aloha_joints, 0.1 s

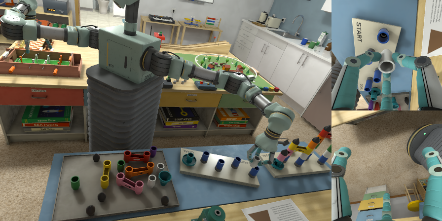R joints 96 25 74 115 36 124 -95, 164 -587 249, 0 0 -100, 0 100 0, 142, tips 0 -82 147, 71 41 147, -71 41 147. L joints 94 117 -94 67 -125 108 -19, 62 787 137, 1 -1 -100, 42 91 0, 25, tips 0 20 145, 18 -10 145, -18 -11 145. Torso joints 328. Base. Camera 906 669 777, -76 -33 -55, -50 85 17
[1.640, 2.039, -1.642, 1.168, -2.185, 1.879, -0.328, 0.18, 0.000, 0.020, 0.145, 0.018, -0.010, 0.145, -0.018, -0.011, 0.145, 1.674, 0.428, 1.297, 2.013, 0.633, 2.159, -1.651, 1.00, 0.000, -0.082, 0.147, 0.071, 0.041, 0.147, -0.071, 0.041, 0.147, 0.328, 0.000, 0.000, 0.000]

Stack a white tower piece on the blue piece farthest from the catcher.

[1.619, 2.020, -1.645, 1.027, -2.157, 1.855, -0.441, 0.07, 0.000, 0.002, 0.136, -0.006, 0.003, 0.131, 0.006, 0.003, 0.131, 1.673, 0.428, 1.297, 2.013, 0.634, 2.160, -1.650, 1.00, 0.000, -0.082, 0.147, 0.071, 0.041, 0.147, -0.071, 0.041, 0.147, 0.328, 0.000, 0.000, 0.000]
